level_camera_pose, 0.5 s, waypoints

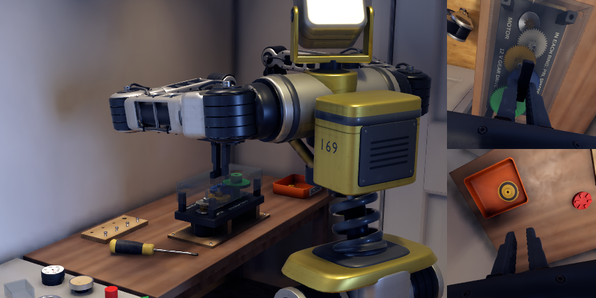R 147 413 1942, 0 100 0, -69 0 -73, 16. L -7 450 1637, 0 100 -1, -84 0 55, 13. Base. Camera 600, 0 24 97, 100 0 0
R537603736500600500431500427016 L498613659500600499416500555013 B500500500

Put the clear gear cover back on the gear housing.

L498616659500600500416500554000
